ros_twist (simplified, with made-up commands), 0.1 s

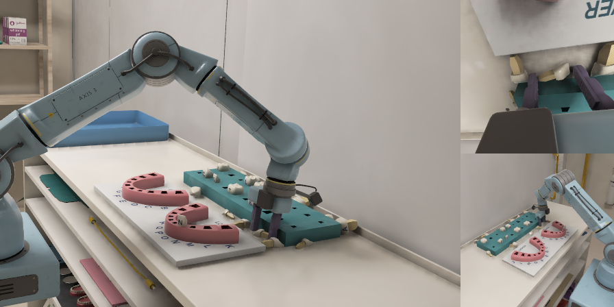R 596 -238 18, -14 -1 -99, -8 100 0, 52. Base. Camera -87 -1200 471, 50 84 -23, 87 -50 6

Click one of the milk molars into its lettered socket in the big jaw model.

twist: {linear: {x: 0.000, y: 0.000, z: 0.000}, angular: {x: 0.00, y: 0.00, z: 0.00}}
gripper: {position: 0.052}
cmd_vel: {linear: {x: 0.000, y: 0.000}, angular: {z: 0.00}}
